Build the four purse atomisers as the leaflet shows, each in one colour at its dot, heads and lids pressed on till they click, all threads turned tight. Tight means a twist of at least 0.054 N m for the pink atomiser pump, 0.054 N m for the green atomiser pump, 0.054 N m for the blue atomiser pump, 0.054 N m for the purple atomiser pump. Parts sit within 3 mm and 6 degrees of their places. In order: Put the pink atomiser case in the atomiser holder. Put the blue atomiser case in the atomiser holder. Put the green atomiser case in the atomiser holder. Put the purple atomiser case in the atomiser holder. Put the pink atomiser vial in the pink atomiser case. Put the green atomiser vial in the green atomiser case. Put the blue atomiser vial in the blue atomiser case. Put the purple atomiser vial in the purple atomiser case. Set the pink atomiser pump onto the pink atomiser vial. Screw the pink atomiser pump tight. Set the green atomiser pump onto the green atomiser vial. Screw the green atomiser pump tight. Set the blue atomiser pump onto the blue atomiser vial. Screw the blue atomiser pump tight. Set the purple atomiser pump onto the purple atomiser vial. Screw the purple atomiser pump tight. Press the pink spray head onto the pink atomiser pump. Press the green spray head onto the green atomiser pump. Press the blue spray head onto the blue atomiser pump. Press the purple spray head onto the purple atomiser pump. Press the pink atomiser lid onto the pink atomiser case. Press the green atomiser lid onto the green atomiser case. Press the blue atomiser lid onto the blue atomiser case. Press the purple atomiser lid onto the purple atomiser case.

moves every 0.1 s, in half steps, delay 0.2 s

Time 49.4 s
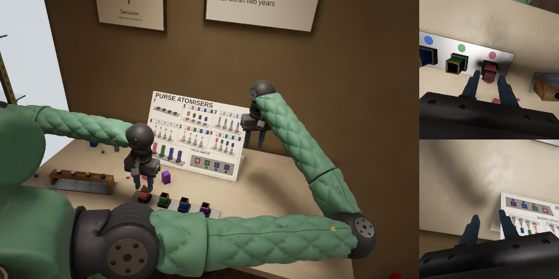C533 R550653480500600500401500484040e597644372 L452679445500600500403500526037e327626465

L492414516497492501500
L482426545495482502500
L471450573492474503500
L467474591488468501500
L465488594488466501500
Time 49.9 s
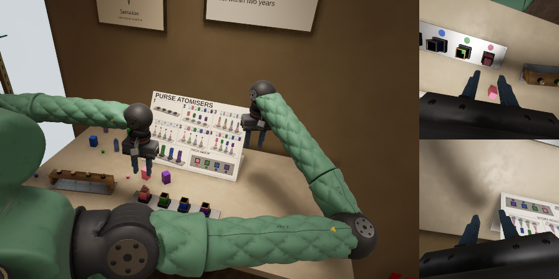C533 R550653479500600500401500484040e597643372 L450663452499600497401500517037e323618464

L465494594489466499500
L466496597489464499500
L467498593489466499500
L467498593492466498500
L467496593490466497500
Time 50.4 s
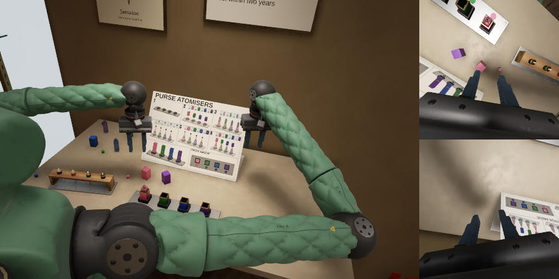C533 R550653480500600500401500484040e597644372 L440660479502599485401500484037e315621462

L467496593491466496500
L468496596491466496500
L471496595491466496500e512508504
Re500490504 L476496595492464494500
L479496592492464494500e526508506
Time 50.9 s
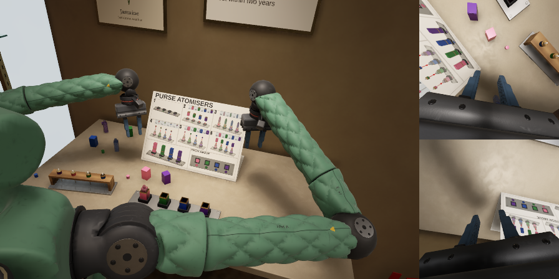C533 R550653480500600500401500484040e596643371 L431660509513596477413499450037e313624462

Re500494509 L487502590492466494500
L498492590495466493500
L513500587495466493500
L529494586495466491500
L546510574495468491500
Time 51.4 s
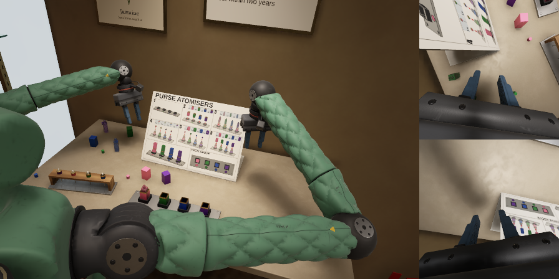C533 R550653480500600500401500484040e597644372 L428660533526593475432499427037e321626464

L555522560497472492500
L544538542499480493500
L525546521500488496500
L511542510
L504528500503498499500
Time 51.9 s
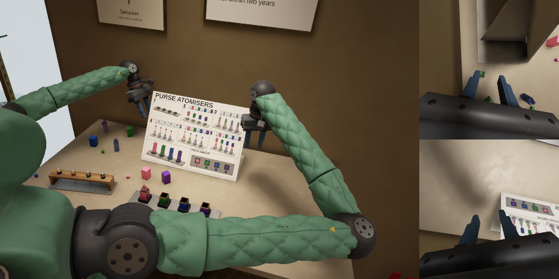C533 R550653480500600500401500484040e596644372 L439667550538590479452499412037e336631466

L500516496
L500504496
L499498497
hold
hold
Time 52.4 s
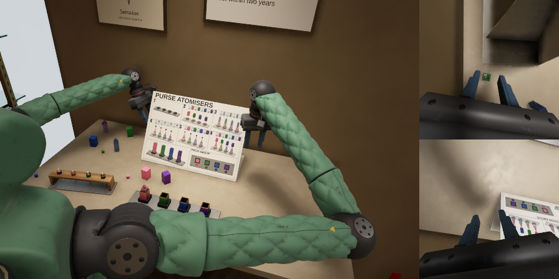C533 R550653479500600500401500484040e597644372 L441673551539590480454500411037e337634466

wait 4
L498494495
hold
hold
hold
L498512499
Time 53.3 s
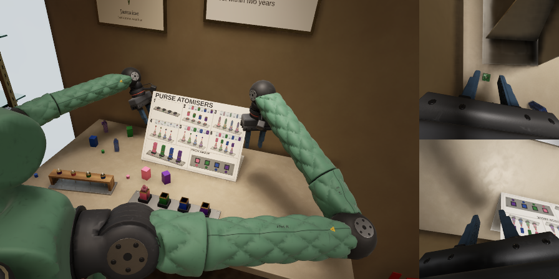C533 R550653479500600500401500484040e597644372 L441673551539590480454500411037e336633466

L500528500500498500500
L500536500
L499534497
L497526496
L497514496
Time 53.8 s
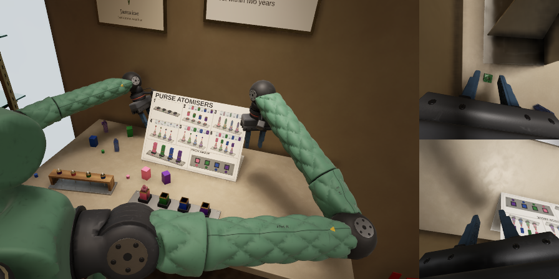C533 R550653480500600500401500484040e597644372 L441681551539590480455500411037e337637465

L497504496
hold
hold
L499498497500500500471
hold
hold
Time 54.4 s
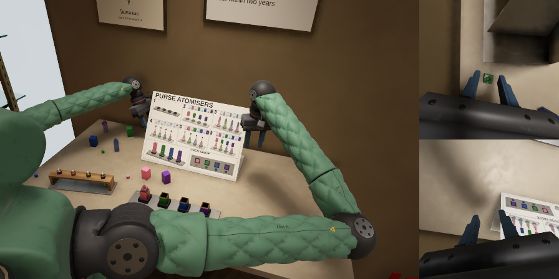C533 R550653479500600500401500484040e597644372 L441683551539590480455500411029e336639465

hold
L496492498
L496474498
L497452496
L489426490
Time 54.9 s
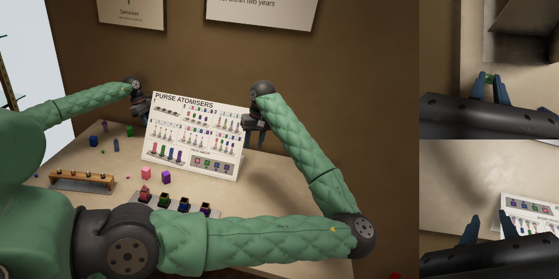C533 R550653480500600500401500484040e597644372 L441680551539590480455500411017e336638465

L474412480500498500500e487456500
L446426465
L425454448500496500500
L425478430498494499500
L445490413498496499500
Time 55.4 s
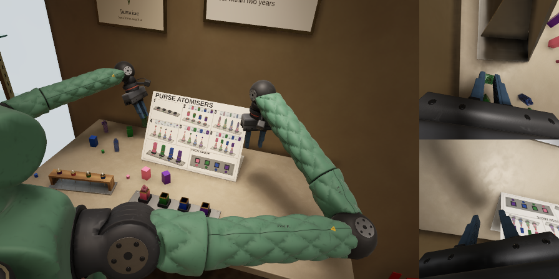C533 R549653479500600500401500484040e596644372 L428663542539590482457501409017e320629464

L478498400498496499500
R502498496 L508498393498496499500
L532498395498496499500
L543498394498494499500
L548498399
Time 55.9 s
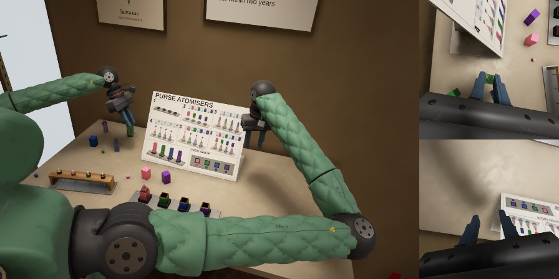C533 R550653479500600500401500484040e597644371 L427663518540590484461501408017e300631458

L551498400498496499500
L553498401500496500500
L552498403500496500500e522492509
L552498403498496499500e526492511
L551496405498496499500e530498511
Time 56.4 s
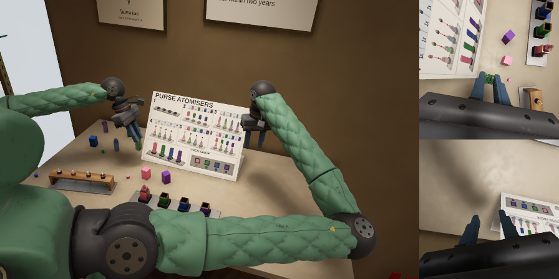C533 R550653479500600500401500484040e597644372 L443663489540590486466500406017e300630459

L552494403500496500500
L552498403500496500500
L553498401500496500500
L552496403498496499500
L550498407498496499500
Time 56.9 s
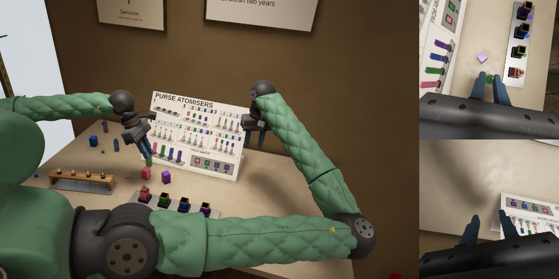C533 R550653479500600500401500484040e597644372 L456663465541590487469500405017e309627461

L548500412500496500500
L541502422501496498500
L531504437
L522508455500498500500
L514510471
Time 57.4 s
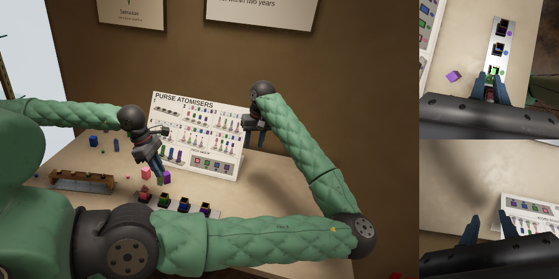C533 R550653479500600500401500484040e597644372 L470664443542590488473500404017e321625464

L505506485
L500504491
hold
hold
hold
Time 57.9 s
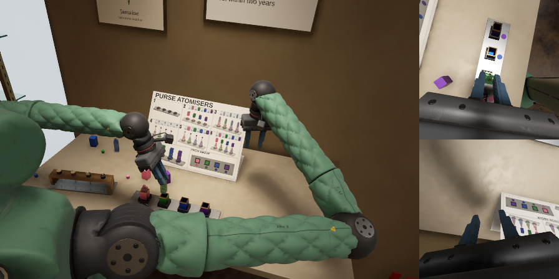C533 R550653479500600500401500484040e597643372 L471666440542590488473500404017e324625464

L499506497
L500514496
L500522496
L499528497
L498530499
L498530499
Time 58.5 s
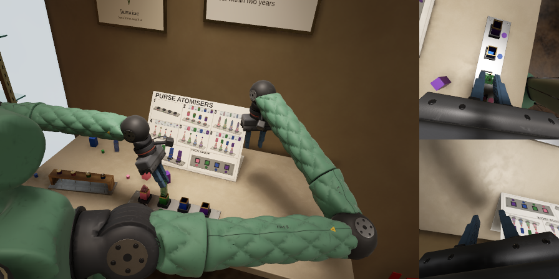C533 R550653479500600500401500484040e597644372 L471671440541590488473500404017e324628464

L499526497
L499522497
L497514496
L497510496
hold
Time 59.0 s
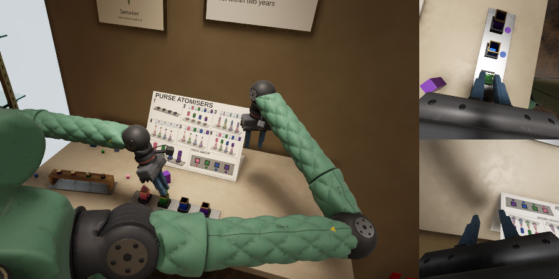C533 R550653479500600500401500484040e597644372 L471679440542590488473500404017e324632464

hold
hold
L498496499500500500520
hold
L499494497
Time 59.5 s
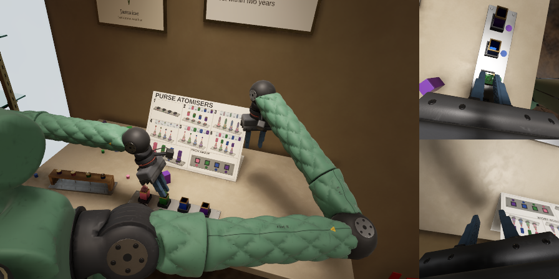C533 R550653479500600500401500484040e597644372 L471680440541590488473500404017e324633464

L499492497
L499478497
L496458498e504476502
L491434505502504501500
L482420518501508503500
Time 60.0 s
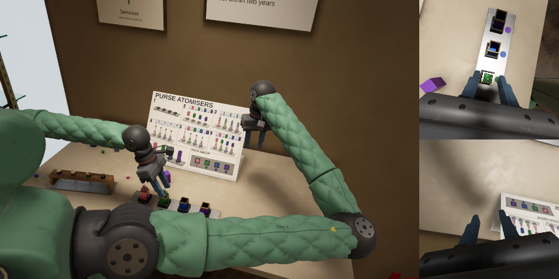C533 R550653479500600500401500484040e597643372 L471675440541590488473500404037e324629464

L461440543502518505500
L440466568504530511500
L431486582505534513500
L430494584507534512500
L432500580508534511500
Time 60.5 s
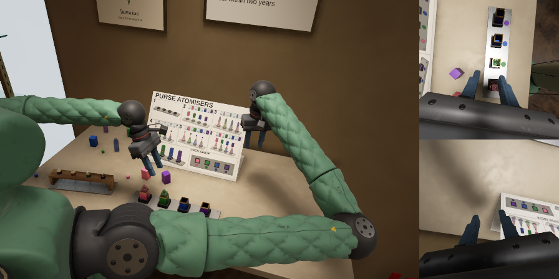C533 R549653479500600500401500484040e597643372 L459662454532593483454500411037e316623463

L430500584508534511500
L431498582510534512500
L430498584510534512500
L430498584511534510500
L428498587513534511500
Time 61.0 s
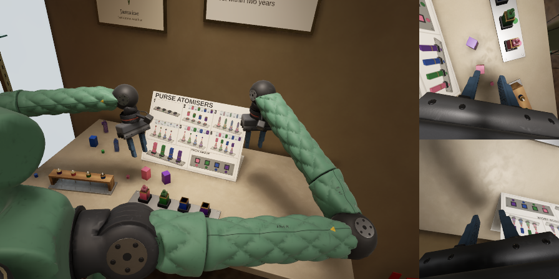C533 R550653479500600500401500484040e597644372 L441663477517597483428500430037e308622461

L432498584513534509500
L432498584514536507500e493484496
L432498584513534506500e493486496
L433498585513532506500
L438506581513532504500
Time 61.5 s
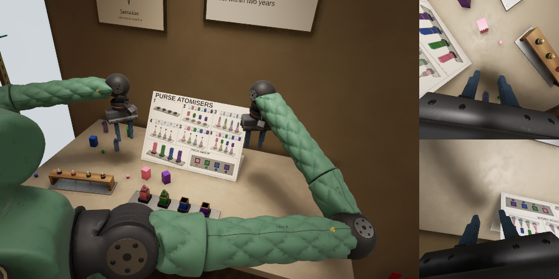C533 R550653479500600500401500484040e597644372 L420663504504599491408500460037e302618459

L441518575513530504500
L454532558512524504500
L467540540508516502500
L484536519504508500500
L492530507502504501500
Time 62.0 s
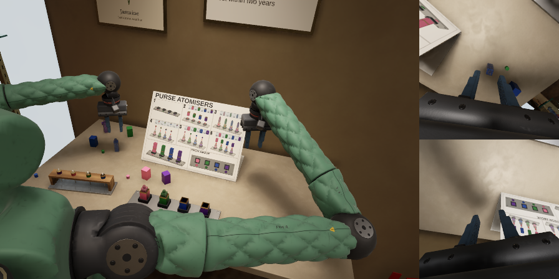C533 R550653479500600500401500484040e597644372 L408670520500600499402500481037e297621457

L498516499
L499506497502500501500
hold
hold
hold
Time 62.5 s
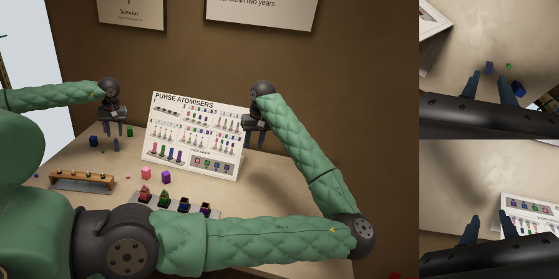C533 R550653479500600500401500484040e597644372 L407675521500600500401500483037e297623457

L498510499
L498524499
L498532499
L498530499
L497524496501502498500
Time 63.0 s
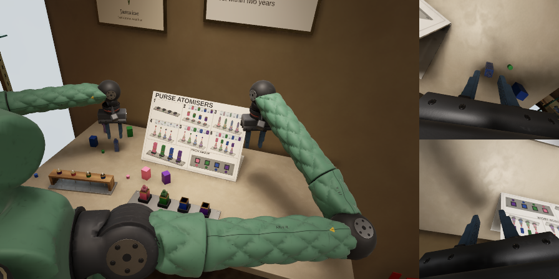C533 R550653479500600500401500484040e597644372 L407680521500600500402500483037e297625457

L497514496
hold
hold
L499498497
hold
hold
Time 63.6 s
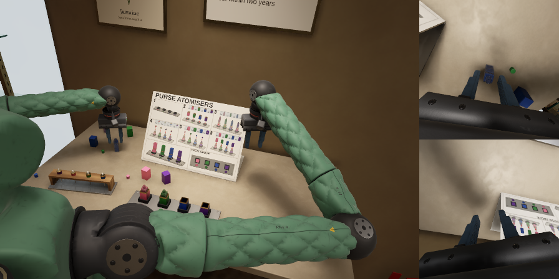C533 R550653479500600500401500484040e597644372 L407684521500600500401500484037e297628457

hold
L498496499500500500471
hold
hold
hold
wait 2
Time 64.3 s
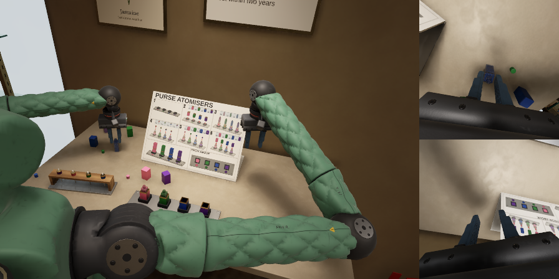C533 R550653479500600500401500484040e597644372 L407684521500600500401500484017e297628457

L497486496
L499468497
L505442489
L518420478500502500500
L536420460500506500500
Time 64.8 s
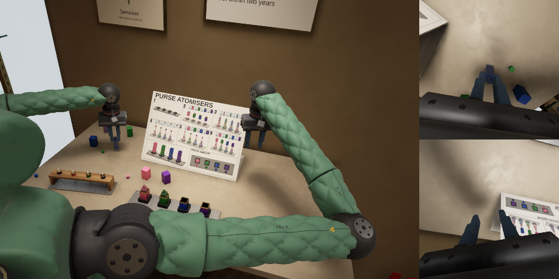C533 R550653479500600500401500484040e597644372 L408675520500600500401500484018e297625457

L552438441500508500500
L566462425500510500500
L569482423500512500500
L573492420500512500500
L569496423498510499500e553498515
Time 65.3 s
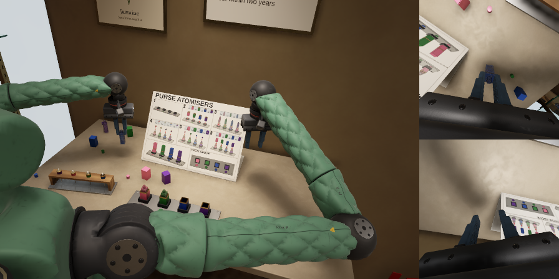C533 R550653479500600500401500484040e597644372 L425664502500600501400500493018e304617459

L570498421498512499500
L568498420500512500500
L572498417500512500500
L570496421500510500500
L571496419500510500500
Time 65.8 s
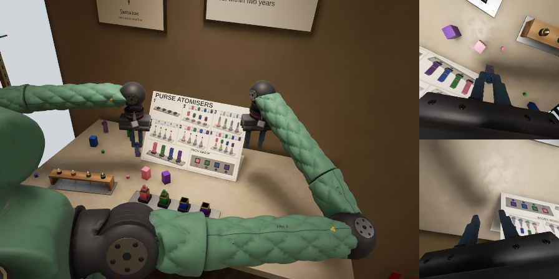C533 R550653479500600500401500484040e597644372 L442664483500600500400500503018e318616463

L574496418498512499500
L573496420498512499500
L571498419500512500500
L571496419501512498500
L571496419501510498500
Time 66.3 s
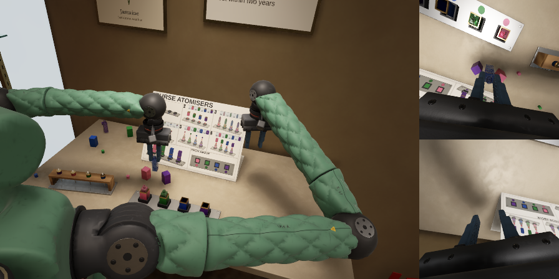C533 R550653479500600500401500484040e597643372 L463664462499600500401499513018e337615465

L570498421500510500500
L566500425500512500500
L559500435499510497500
L547502445499508497500
L536508455500506500500
